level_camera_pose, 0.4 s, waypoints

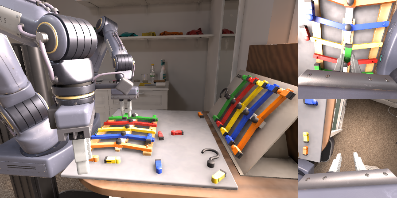R -129 205 297, 0 100 0, 23 0 -97, 34. L -105 275 733, 1 100 -1, -99 1 13, 17. Base. Camera 1190, -1 27 96, 100 2 0
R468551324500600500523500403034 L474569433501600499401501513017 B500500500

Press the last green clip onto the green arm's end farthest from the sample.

L458571453500600500401500513000
